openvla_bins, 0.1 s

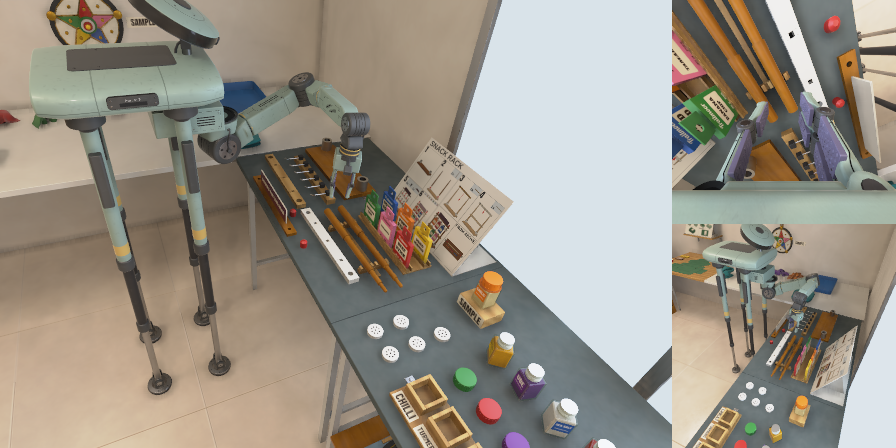R 14 -109 1448, -18 77 61, -98 -16 -10, 40. Base. Camera 1772, 9 -78 -62

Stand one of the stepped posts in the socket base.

136 142 119 135 119 121 85 128 128 128
